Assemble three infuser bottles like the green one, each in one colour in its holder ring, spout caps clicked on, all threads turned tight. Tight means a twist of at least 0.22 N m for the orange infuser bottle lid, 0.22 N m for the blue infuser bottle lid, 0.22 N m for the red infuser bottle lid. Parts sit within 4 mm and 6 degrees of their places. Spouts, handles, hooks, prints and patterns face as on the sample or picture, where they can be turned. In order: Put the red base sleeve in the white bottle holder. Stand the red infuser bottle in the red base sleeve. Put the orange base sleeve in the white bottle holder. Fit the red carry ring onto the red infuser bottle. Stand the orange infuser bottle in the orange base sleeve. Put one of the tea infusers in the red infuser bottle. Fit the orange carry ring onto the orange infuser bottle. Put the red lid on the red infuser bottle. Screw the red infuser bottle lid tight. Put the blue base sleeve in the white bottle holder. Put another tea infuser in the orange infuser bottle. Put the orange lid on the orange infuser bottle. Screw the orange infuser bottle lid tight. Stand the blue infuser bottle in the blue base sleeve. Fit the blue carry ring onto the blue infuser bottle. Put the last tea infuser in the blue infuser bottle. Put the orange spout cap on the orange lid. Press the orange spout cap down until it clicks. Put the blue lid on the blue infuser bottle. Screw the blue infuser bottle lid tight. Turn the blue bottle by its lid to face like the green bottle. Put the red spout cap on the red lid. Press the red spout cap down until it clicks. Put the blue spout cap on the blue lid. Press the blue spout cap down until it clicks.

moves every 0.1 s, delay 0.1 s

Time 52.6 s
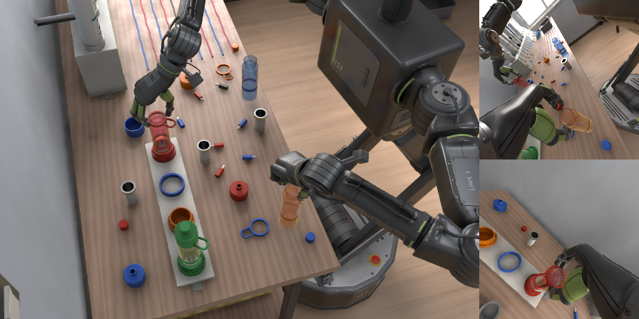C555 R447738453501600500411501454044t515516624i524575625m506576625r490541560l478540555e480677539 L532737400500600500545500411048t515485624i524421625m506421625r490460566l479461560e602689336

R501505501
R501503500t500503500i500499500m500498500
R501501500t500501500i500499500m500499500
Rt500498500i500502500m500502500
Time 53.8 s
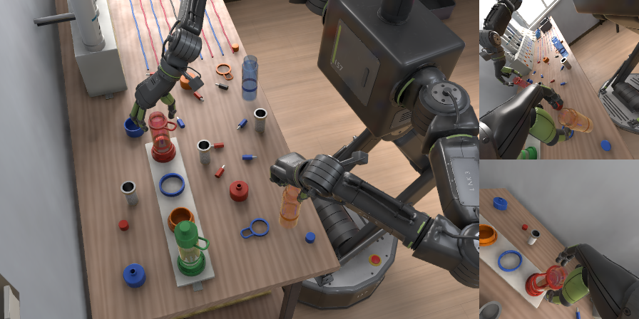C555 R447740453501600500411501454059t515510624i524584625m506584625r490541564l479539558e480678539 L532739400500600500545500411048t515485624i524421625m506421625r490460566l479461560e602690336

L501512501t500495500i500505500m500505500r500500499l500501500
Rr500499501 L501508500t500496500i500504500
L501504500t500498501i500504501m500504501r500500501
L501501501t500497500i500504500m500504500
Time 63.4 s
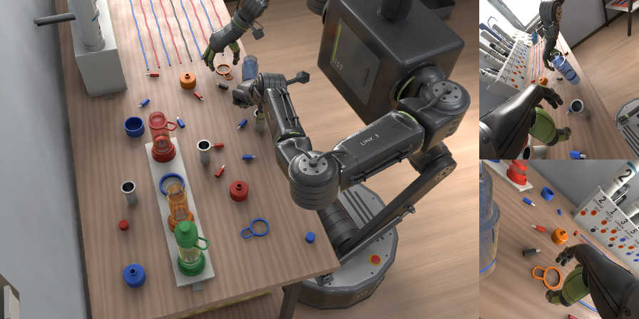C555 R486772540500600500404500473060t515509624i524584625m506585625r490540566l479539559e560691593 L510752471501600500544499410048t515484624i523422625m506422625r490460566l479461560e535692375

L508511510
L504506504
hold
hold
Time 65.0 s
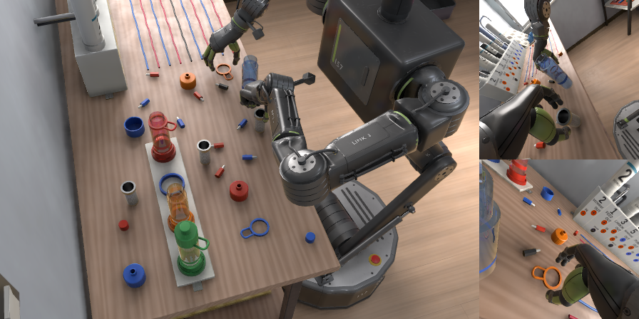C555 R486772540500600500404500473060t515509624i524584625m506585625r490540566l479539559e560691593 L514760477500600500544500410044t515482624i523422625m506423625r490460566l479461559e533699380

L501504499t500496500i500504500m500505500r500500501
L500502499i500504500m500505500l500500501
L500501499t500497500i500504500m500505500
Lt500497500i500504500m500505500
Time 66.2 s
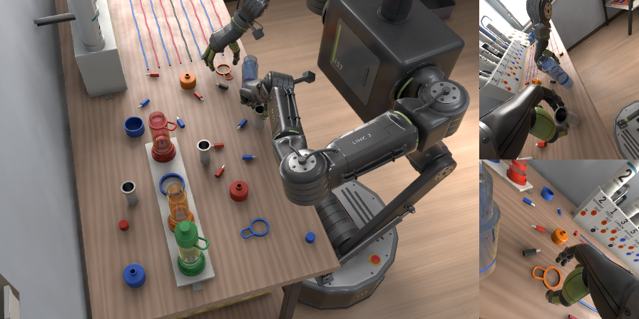C555 R486772540500600500404500473060t515509624i524584625m506585625r490540566l479539559e560691593 L513757476500600499545499411031t515476624i524429625m506431625r490460562l479460556e533698380

L477464491500495500500m500506499r500500497l500500498
L469464488500494500500
L464467486500494500500r500499497l500499498
L461471486500494500500
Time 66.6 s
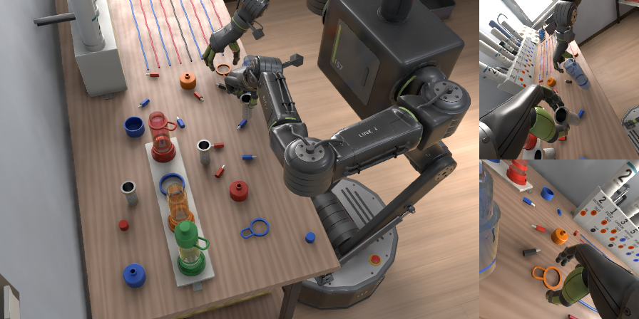C555 R486772540500600500404500473060t515509624i524584625m506585625r490540566l479539559e560691593 L502741472500600499552500415031t516476624i524429625m506431625r490460559l479460554e533687378

L459473485500494500500
L459475485500495500500r499499498l500499498
L459477484500495500500e497490507
L458478484500494500500e497491508
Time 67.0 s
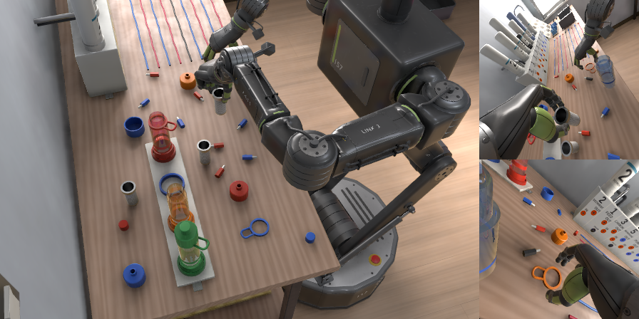C555 R486772540500600500404500473060t515509624i524584625m506585625r490540566l479539559e560691593 L484730465501600499559499419031t516476624i524429625m506431625r490459557l478459552e533682378

L457479484500494501500r500498499e495493512
L457481484500494501500
L457481484500494501500
L457483484500494500500
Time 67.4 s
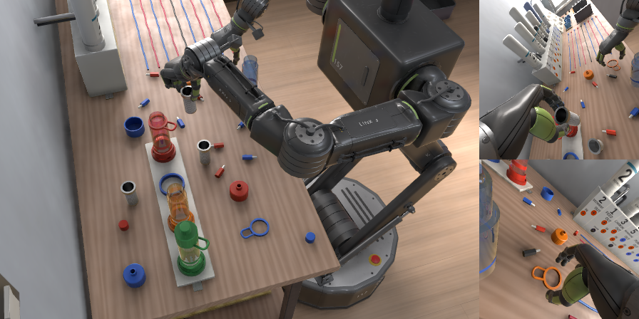C555 R486772540500600500404500473060t515509624i524584625m506585625r490540566l479539559e560691593 L464722458501600500566499425031t516476624i524429625m506431625r490457555l478458551e531679383

L462488485500495500500
L468492487500496501500
L477498490499496501500
L487502494
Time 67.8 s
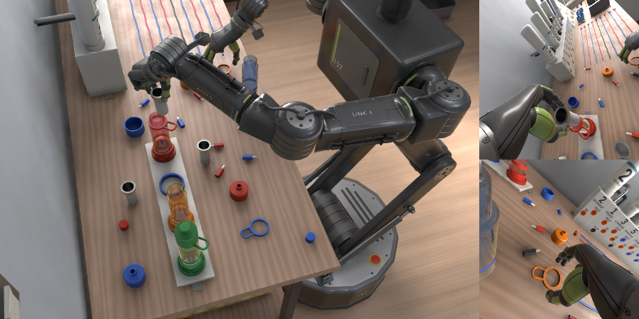C555 R486772540500600500404500473060t515509624i524584625m506585625r490540566l479539559e560691593 L448717452501600500571499430031t516476624i524429625m506431625r490457555l478458551e527679393

L495502497500499501500
hold
hold
hold
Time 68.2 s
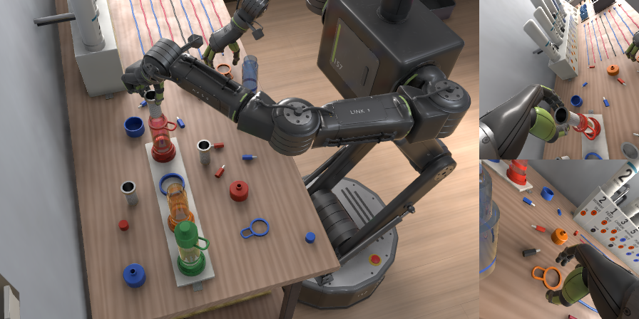C555 R486772540500600500404500473060t515509624i524584625m506585625r490540566l479539559e560691593 L445718451500600499572499431031t516476624i524429625m506431625r490457555l478458551e526679396

hold
hold
L502498500
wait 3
L503501499499500501500
L503503499499500502500
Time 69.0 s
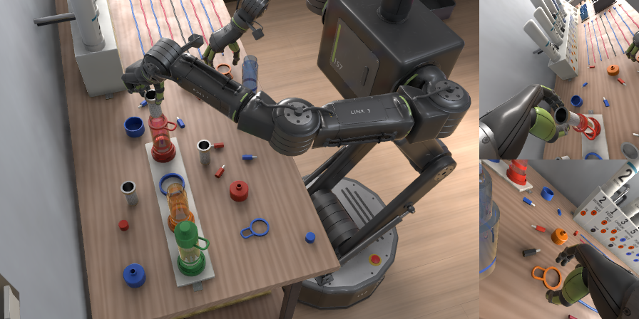C555 R486772540500600500404500473060t515509624i524584625m506585625r490540566l479539559e560691593 L446718451500600499572499431031t516476624i524429625m506431625r490457555l478458551e526679396

L503503499
L502503499
L502505500e500499501
L501508500
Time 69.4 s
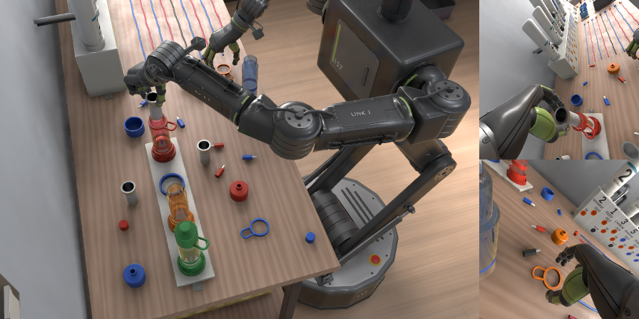C555 R486772540500600500404500473060t515509624i524584625m506585625r490540566l479539559e560691593 L446720451499600498572500431031t516476624i524429625m506431625r490457555l478458551e526680394

L501514500
L502520499
L502524499
L501523499
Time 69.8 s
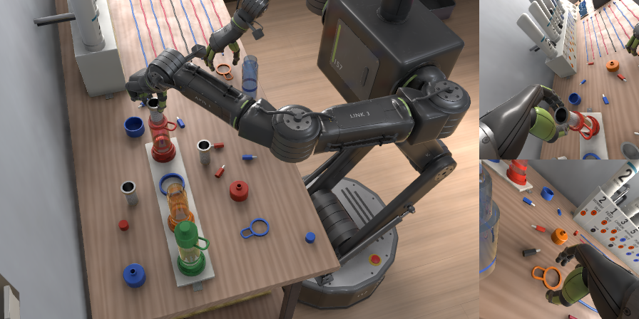C555 R486772540500600500404500473060t515509624i524584625m506585625r490540566l479539559e560691593 L446727451499600498572500431031t516476624i524429625m506431625r490457555l478458551e526683394

L501519499
L501513500t500492499i500504500m500504499
L502507500t500497500i500501500m500502500
Lt500501500i500499500m500499500
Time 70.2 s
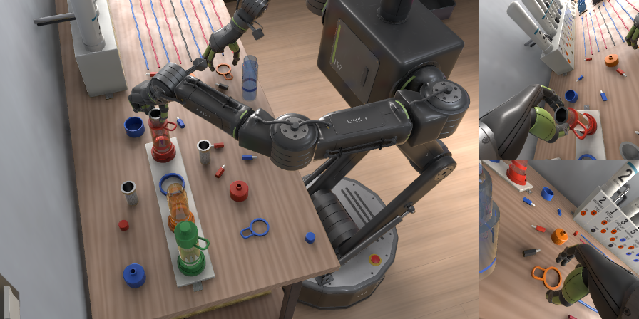C555 R486772540500600500404500473060t515509624i524584625m506585625r490540566l479539559e560691593 L446736451499600498572500431031t516477624i524429625m506431625r490457555l478458551e526688394

Lt500503500i500497500m500497500
Lt500505500i500495500m500495500
Lt500506500i500493500m500491500r500502504l500501504
L501499499i500497500m500494500l500501503
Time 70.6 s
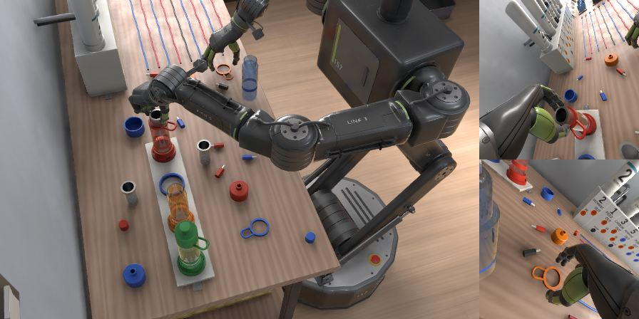C555 R486772540500600500404500473060t515509624i524584625m506585625r490540566l479539559e560691593 L446736451499600498572500431037t515480624i524426625m506428626r490457555l478458551e526688393

Lt500502500i500499500r500502507l501502506
Ll500500503
R501502499t500505500i500498500m500497500r500500499l500500499 Lr500500502l500500503
R501505499501500500500t500503500r499500500l501500500 Lr500500502l500500502
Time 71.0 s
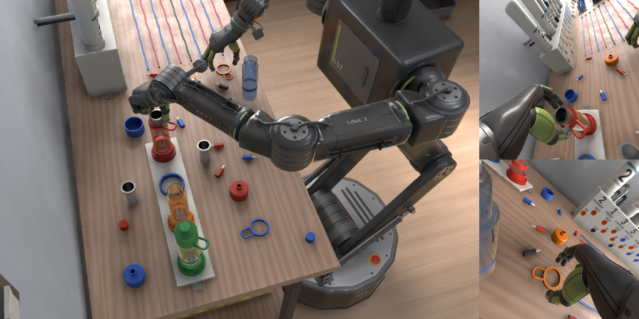C555 R486772540500600500404500473060t515509624i524584625m506585625r490540566l479539559e560691593 L446736451499600498572500431046t515484624i524423625m506422626r490459562l478460556e526688393

R501506500t500504500i500498500 Lr500500502
R501506500t500499500r500500501l500500501 Lr500501503
R501505500t499500500 Lr500500502l501500501
R502503500t500499500
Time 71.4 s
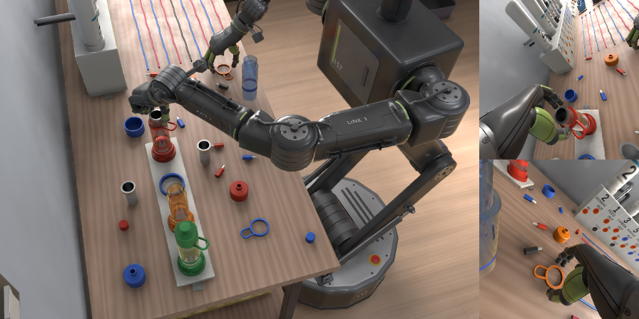C555 R486775540500600500404500473054t515513624i524582625m506582625r490540566l479539559e559693593 L446736451499600498572500431046t515484624i524423625m506422626r490459565l478460558e526688393

Lr500500501
Ll500501501
Rt500505500i500495500m500495500
hold
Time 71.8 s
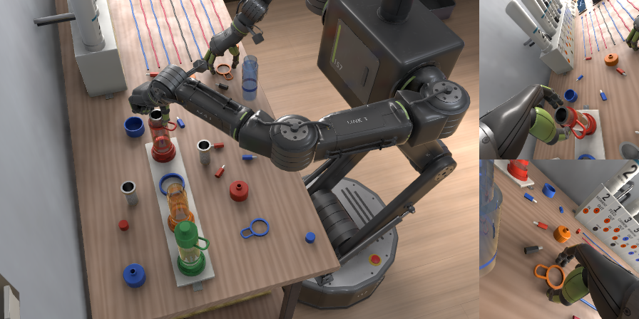C555 R486775540500600500404500473054t515512624i524582625m506582625r490540566l478539560e559693593 L446736451499600498572500431046t515484624i524423625m506422626r490460566l479461559e526688393

Ri500495500m500495500
Rt500505500i500495500m500495500
Ri500495500m500495500
Rt500499500i500495500m500495500
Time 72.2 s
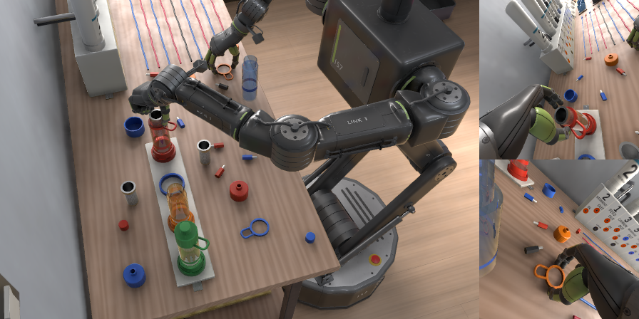C555 R486775540500600500404500473046t515515625i524576626m506576625r490540566l478539560e559693593 L446736451499600498572500431046t515484624i524423625m506422626r490460566l479461560e526688394

Rt500502500i500499500m500499500
R501501500t501506499i499498499m500499499r500500498l501500498
Rr500500497l501500497
Rm500498500
Rt501507500i500498500m500498500r500500497l500500497
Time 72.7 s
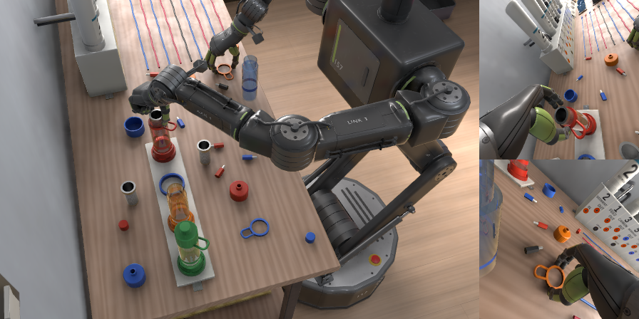C555 R486776540500600500404500473045t515515624i524574625m506575625r490540564l479539558e559693593 L446736451499600498572500431046t515484624i524423625m506422626r490460566l479461560e526688394

hold
hold
R501491499r500501498l500501499 L501491499500499500500
R499481498500499500500 L504483499500498500500t500506500i500494500m500495500
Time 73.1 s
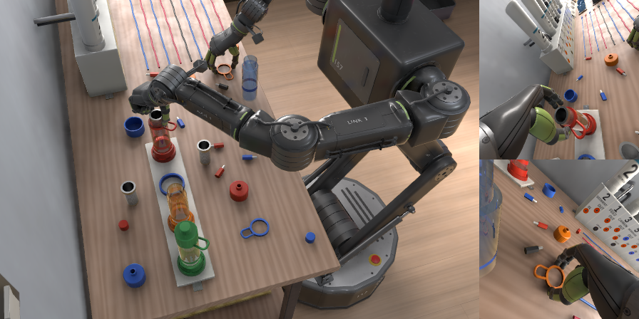C555 R486775540500600500404500473044t515515625i524575625m506575625r490540562l479539555e559693593 L446736451499600498572500431046t515484624i524423625m506422626r490460566l479461560e526688394

R493471492500497500500 L514481495500495500500t500508500i500492500m500493500
R487466485500496500500e488490501 L525485491500492500500e510483473
R482464477500495500500 L535495487500490500500e515483465
R478464471500494501500 L542506485501489500500e517487464
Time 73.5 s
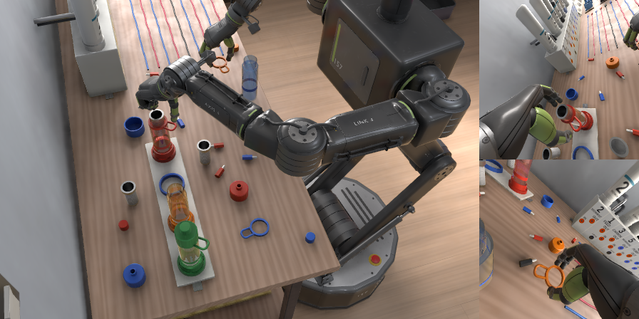C555 R482763535500600500405501469044t515516625i524575625m506575625r490541560l479540555e556688594 L453729449499600498579500438060t515491625i524415625m506416626r490460566l479461560e529683387

R476467467500494500500 L544513485501489499500
R476469466500494500500 L543514486501489499500
R477471464500494500500 L542516487500489499500
R478472462500494501500 L543519487500488499500
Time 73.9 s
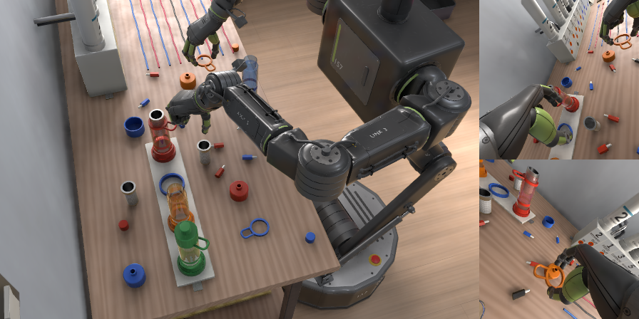C555 R471749521500600501408501460044t515516625i524575625m506575625r490541560l479540555e540688592 L472735442499600499588500452061t515491624i524415625m506415626r490460566l479461560e537679371

R479474460500494501500 L542521486501488499500
R481475459500494500500t499506499m500497499 L540522487501489499500
R482477457500494500500 L533522489500490499500
R483478456500494501500 L525521492500491499500
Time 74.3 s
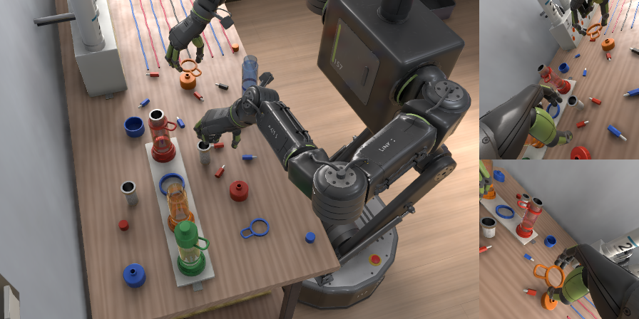C555 R462738503501600501413501451044t515516625i524575625m506575625r490541560l479540555e519687585 L489745437500600499595500468061t515491624i524415625m506415626r490460566l479461560e545683361

R484480455500494501500 L516518495500494500500
R486482454500494500500 L509514498500496500500
R489484453500494500500e464488465 L504507499
R491484452500494501500
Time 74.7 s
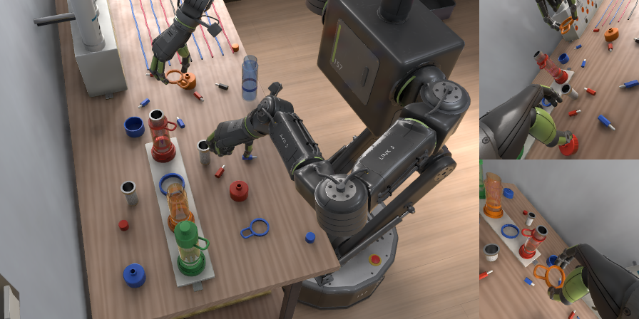C555 R455730483501600501418501443044t514516624i524575625m506575625r490541560l479540555e500685571 L495752435500600499597500477061t515491624i524415625m506415626r490460566l479461560e547689359

R493486450499494501500
R495488449499494500500
R496490449500494500500
R498492449500494501500e479492455
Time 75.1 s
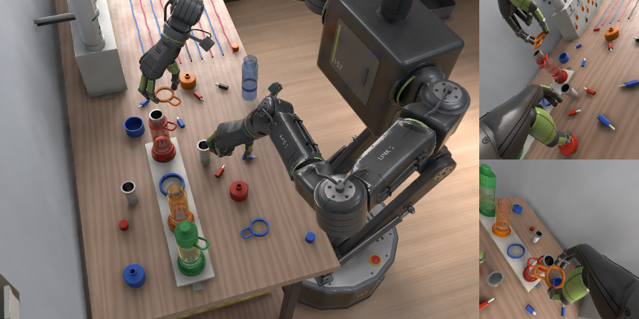C555 R452725461501600500423501436044t514516624i524575625m506575625r490541560l479540555e486680554 L495753435500600499597500477061t515491624i524415625m506415626r490460566l479461560e547689359

R501494449500494501500e483492456
R504495449500494501500t501506500e486494455 Le500496502
R506498449499494501500
R508500449499494500500
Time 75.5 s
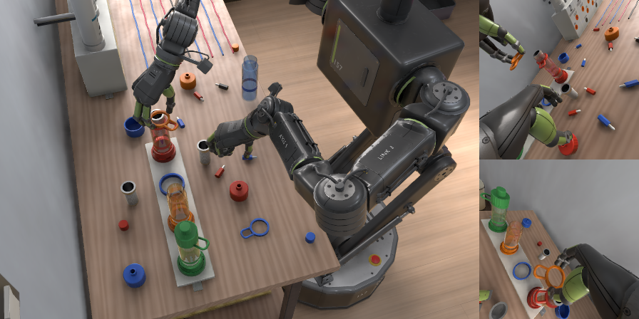C555 R452723438501600501430501429044t514516625i524575625m506575625r490541560l479540555e478677534 L495752435500600499597499477061t515491624i524415625m506415626r490460566l479461560e546689360

R510503450500494500500
R512504450500494501500e497502453
R515507451499494501500e500502455
R516509453499494500500e503503458
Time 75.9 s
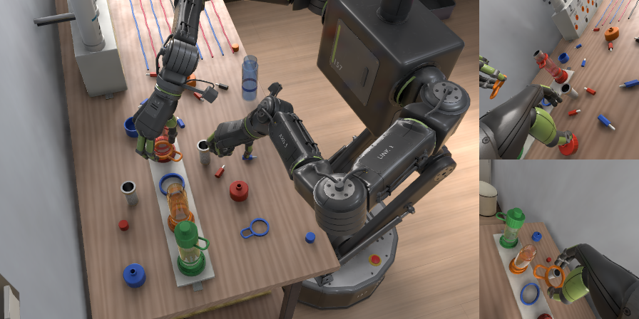C555 R456725416501600501437501423044t515516625i524575625m506575625r490541560l479540555e476677514 L495753435500600499597499477061t515491624i524415625m506415626r490460566l479461560e546688360

R516510460500495500500e504507462
R515510468500496501500e504509469
R511510479499497501500e503508479
R507510488499498500500e503505488
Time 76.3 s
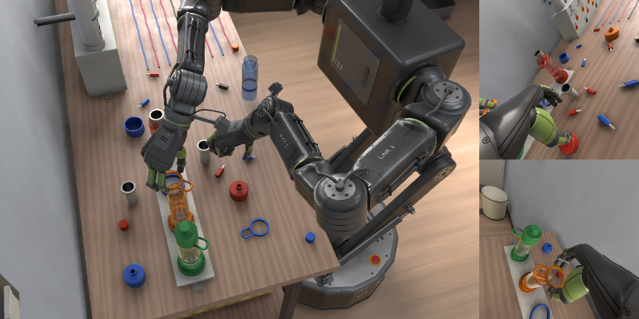C555 R463730399501600501443501418044t515516625i524575625m506575625r490541560l479540555e477679497 L495752435500600499597500477061t515491624i524415625m506415626r490460566l479461560e546688360

R503505496e501505494
R502499500e500503498
Re500500499
hold
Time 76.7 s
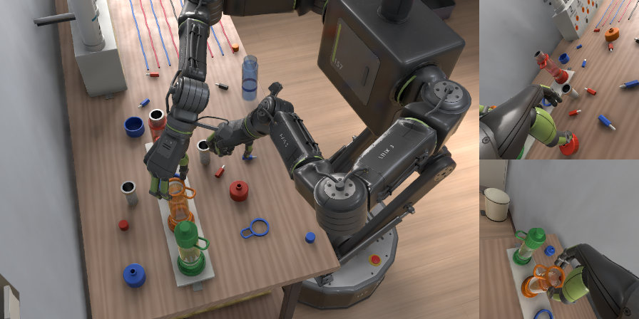C555 R463732397501600500443501418044t515516625i524575625m506575625r490541560l479540555e478681494 L495752435500600499597500477061t515491624i524415625m506415626r490460566l479461560e546688360

R501499501
R501501501500500499500
R501504502501500498500
R501503501501500498500
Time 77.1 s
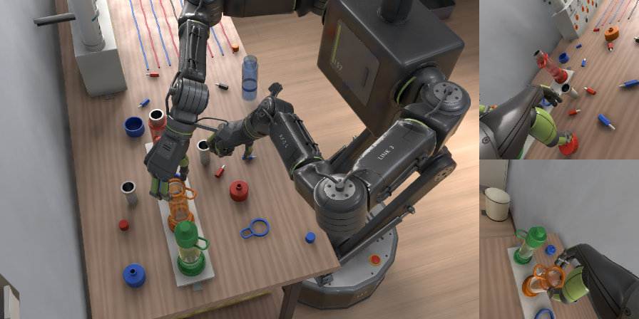C555 R464733397502600500443502418044t515516625i524575625m506575625r490541560l479540555e478682494 L495752435500600499597500477061t515491624i524415625m506415626r490460566l479461560e546688360

R501502501
R501502501
R501503501
hold
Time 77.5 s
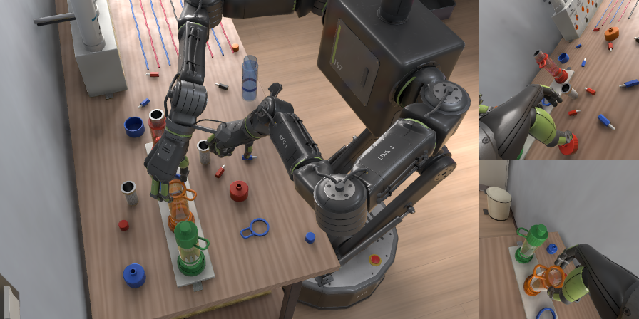C555 R464735398504600501443503418044t515516625i524575625m506575625r490541560l479540555e478683494 L495753435500600499597500477061t515491624i524415625m506415626r490460566l479461560e546688360

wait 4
R501499501
hold
hold
R501502501
R501505501
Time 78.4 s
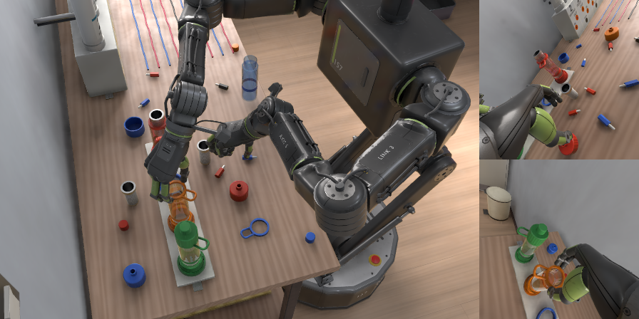C555 R464735398504600501443503418044t515516625i524575625m506575625r490541560l479540555e478683494 L495753435500600499597500477061t515491624i524415625m506415626r490460566l479461560e546688360

R501508501
R501509501
R501507501
R501503500t501504499m500498500
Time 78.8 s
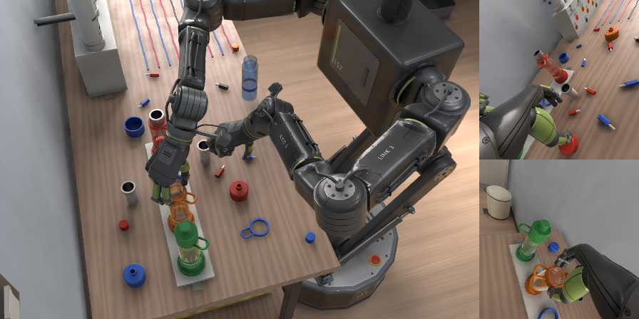C555 R464739398504600501443503418044t515516625i524575625m506575625r490541560l479540555e478685494 L495753435500600499597500477061t515491624i524415625m506415626r490460566l479461560e546688360

R501501500t500501500i500499500m500499500
Rt500499500i500501500m500501500
R501500501t500497500i500504500m500503500
Rt500495500i500506500m500506500
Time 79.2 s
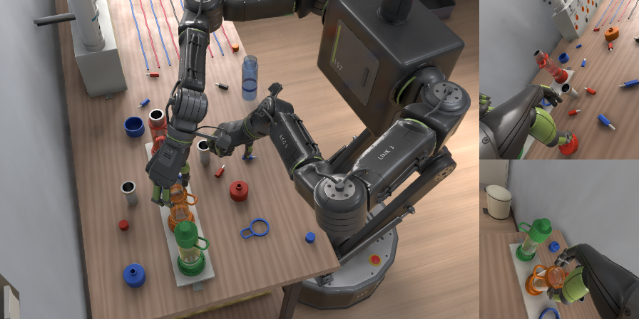C555 R464740398504600501443503418046t515514625i524575625m506576625r490541560l479540555e478686494 L495753435500600499597500477061t515491624i524415625m506415626r490460566l479461560e546688360

Rt500494500i500508500m500507500r500500502l500500502
Rt500497500i500505500r500499504l500499503
Rr500499505
Rt500501500r500500502l501499503 L501499499
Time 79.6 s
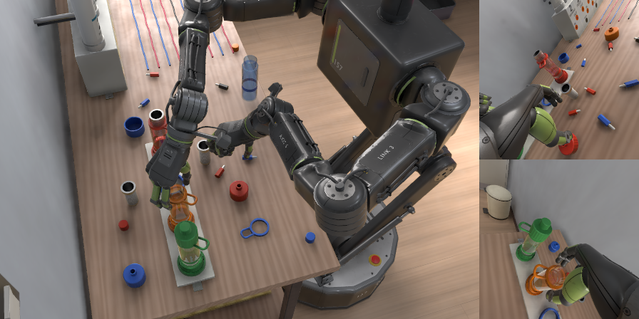C555 R464740398504600501443503418059t515509625i524583625m506583625r491540563l478539557e478686494 L495753435500600499597500477061t515491624i524415625m506415626r490460566l479461560e546688360

Rr500500502 L505499492
R501497500 L510498483
R501490500500499500500l500500501 L514498473
R503481501500497500500e500490502 L518498465
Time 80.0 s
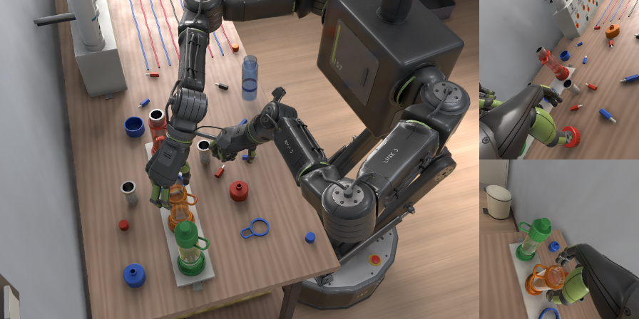C555 R463740398504600501444503418058t515510625i524583625m506583625r491540566l479539559e478686494 L498752430500600499597500477061t515491624i524415625m506415626r490460566l479461560e550688356

R508473505500495500500e499485507 L521499458
R517471511500493501500t500499500i500501500m500501500e498486514 L523499454
R529482519500490501500e497490520 L523499453
R539499526500489500500 L523500454
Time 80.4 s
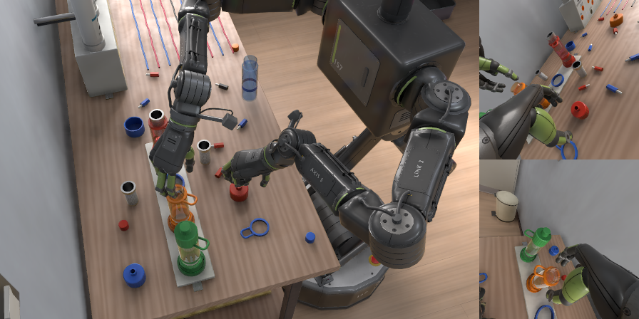C555 R469729401502600501451502413059t515510625i524583625m506584625r491540566l479539560e477680497 L507752411500600500597500477061t515491624i524415625m506415626r490460566l479461560e568686344

R542513528499488500500 L523499454e556493484
R540523526499488500500 L522499455
R536532524500488499500 L519500460
R533537522500489499500 L516501466500500499500
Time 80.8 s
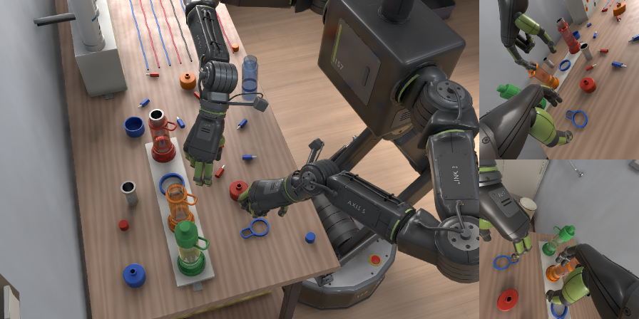C555 R486736412501600500468501405060t515509625i524584625m506584625r491540566l479539560e476681508 L517752390500600500597500477061t515491624i524415625m506415626r490460566l479461560e594684337

R529540519500489500500 L511500476
R525542517500488500500 L508499485
R518540513500489500500 L504499493
R512535509500492500500e502519502
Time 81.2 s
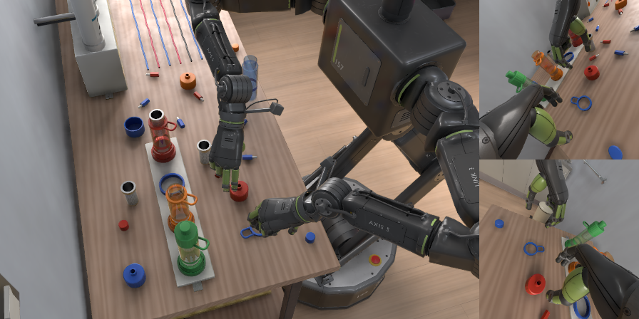C555 R498754420501600501485501401060t515509625i524584625m506584625r491540566l479539560e476692514 L522753381500600500597500477061t515491624i524415625m506415626r490460566l479461560e607685336

R507526505499494500500e501512502
R504517503499496500500
R501507502
hold
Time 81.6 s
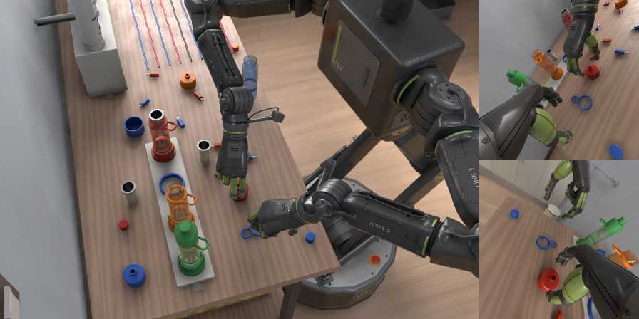C555 R500765421501600500492500400060t515509625i524584625m506584625r491540566l479539560e476699515 L522753380501600500597499477061t515491624i524415625m506415626r490460566l479461560e608685336

R500499501500500500500
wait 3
L500499502
L499499503
hold
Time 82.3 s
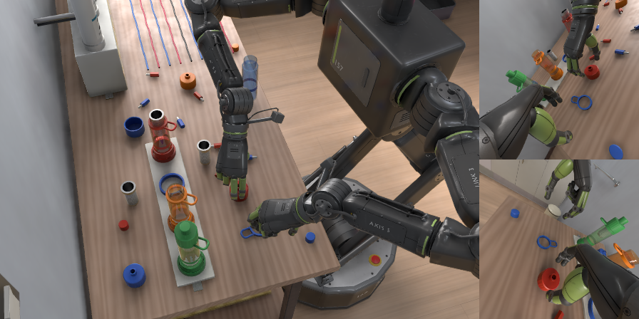C555 R500765421501600500492500400060t515509625i524584625m506584625r491540566l479539560e476699515 L521753381501600500597499477061t515491624i524415625m506415626r490460566l479461560e607685336

hold
L501499501
hold
R501503501
R501508501
R500513502t500502500i500499500m500499500
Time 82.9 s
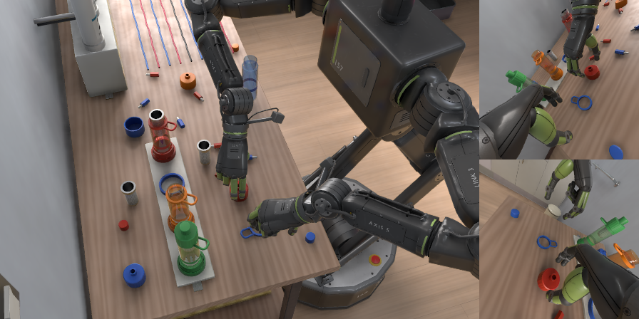C555 R500765421501600500492500400060t515509625i524584625m506584625r491540566l479539560e476700515 L521753381501600500597499477061t515491624i524415625m506415626r490460566l479461560e607685336

R500515502t501507500i499496500m500496500r499500499l500500499
R500514501t500504500i500495500m500495500r499500500l500501500
R500509501t500504500i500495500m500495500
R501504501t500504500i500495500m500495500r500500501l500500501
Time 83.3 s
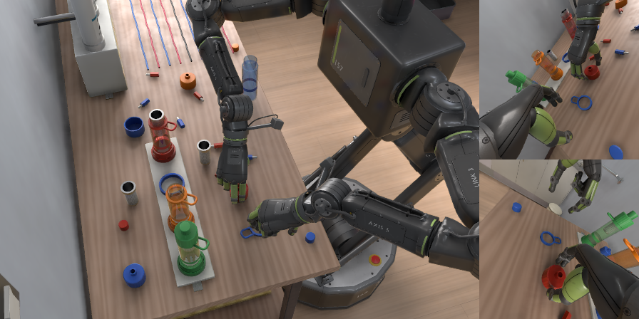C555 R500772421501600500492500400052t515514625i523581625m506581625r490540565l479539559e477704515 L521753381501600500597499477061t515491624i524415625m506415626r490460566l479461560e607685336

R501501501i500495500m500495500
R500500501t500504500i500495500m500495500
Rt500500499i500499500m500499500
Rt500507498i500498499m500498499r500500499l501500499
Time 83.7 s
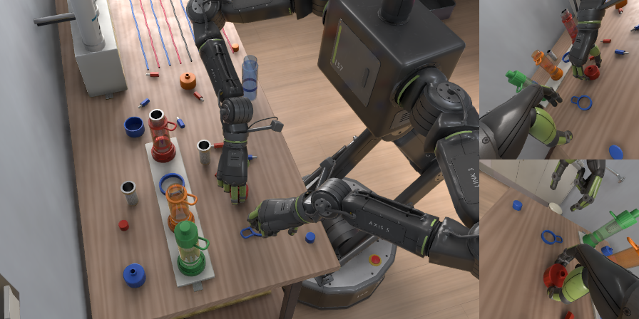C555 R500773421501600500492500400045t515515625i524575626m506576625r490540566l478539560e477705515 L521753381501600500597499477061t515491624i524415625m506415626r490460566l479461560e607685336

Rt501515498i499495499m500495499r500500497l501500497
Rt501519497i499492499m500493498
Rt501517497m500492498r500500497l501500497
R501498501t502520496i499489498m500489497r500500497l501500497 L500498502
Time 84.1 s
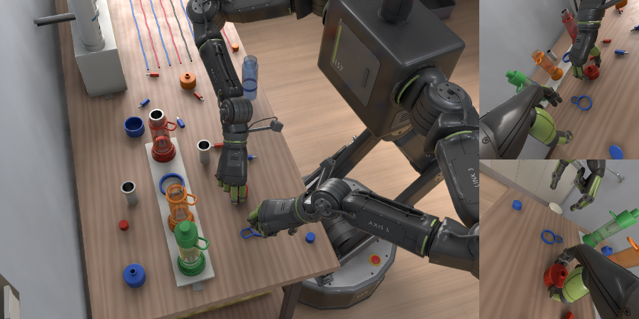C555 R500773421501600500492500400043t515518624i524575625m506576625r490540564l479539558e477705515 L521753381501600500597499477061t515491624i524415625m506415626r490460566l479461560e607685336

R500491501500499500500t502522496i499488498m499488497 L495496506502498500500
R498482502500497500500t502523495i499487498m499487497r500500497l500500498 L489494511505496499500
R493474506500493500500r500501497l500500498 L481492517508493498500e475494500
R487469510500488500500m500488497l500500498 L475490522510491498500e467494502
